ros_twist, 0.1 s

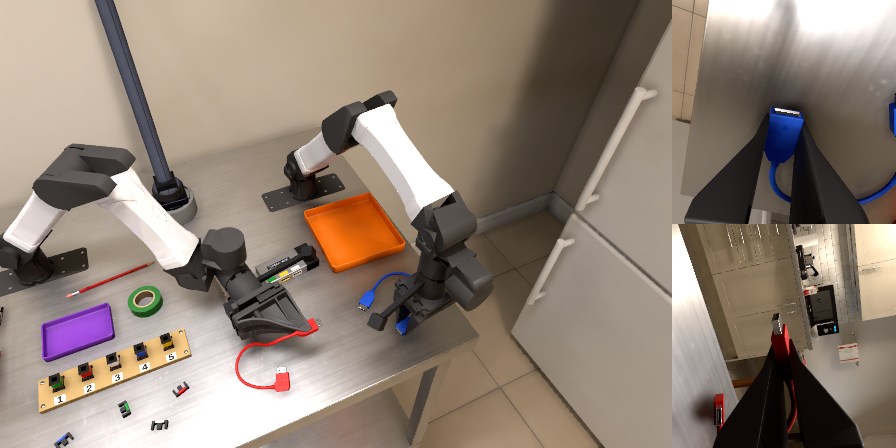R 469 141 913, 98 20 -4, 4 -1 100, 8. L 503 320 848, -2 0 -100, -99 -14 2, 21. Camera 871 10 1601, -63 29 -72, 42 91 0

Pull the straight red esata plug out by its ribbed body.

right_twist: {linear: {x: -0.006, y: 0.003, z: -0.002}, angular: {x: 0.01, y: 0.00, z: 0.05}}
right_gripper: {position: 0.004}
left_twist: {linear: {x: 0.000, y: -0.002, z: -0.045}, angular: {x: -0.03, y: 0.01, z: 0.00}}
left_gripper: {position: 0.038}
